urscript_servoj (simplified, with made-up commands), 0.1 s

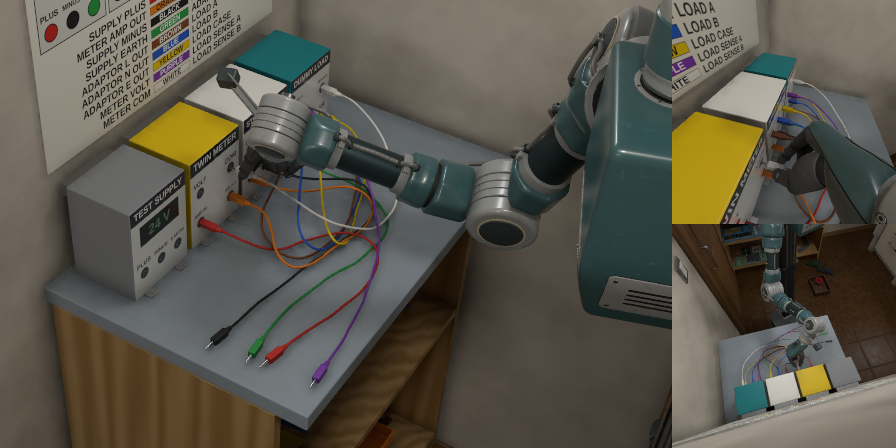R joints 17 18 -5 93 -22 -98 120, 555 -369 106, 49 -11 -86, -37 -93 -10, 0, tips 15 35 125, 16 56 126, 6 45 63, -10 43 56, -22 42 51. Torso joints 860. Base. Camera 216 921 1104, 12 -76 -63, -98 -20 6
servoj([0.3007, 0.3199, -0.0914, 1.6175, -0.3753, -1.7023, 2.0876])
rq_move(254)
set_thumb([0.015, 0.035, 0.125])
set_index([0.016, 0.056, 0.126])
set_middle([0.006, 0.045, 0.063])
set_ring([-0.010, 0.043, 0.056])
set_little([-0.022, 0.042, 0.051])
set_torso([0.860])
set_base([0.000, 0.000, 0.0000])

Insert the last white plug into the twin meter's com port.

servoj([0.3146, 0.3196, -0.0913, 1.5966, -0.3741, -1.6911, 2.0866])
rq_move(255)
set_thumb([0.018, 0.049, 0.121])
set_index([0.019, 0.042, 0.121])
set_base([0.000, 0.000, -0.0001])
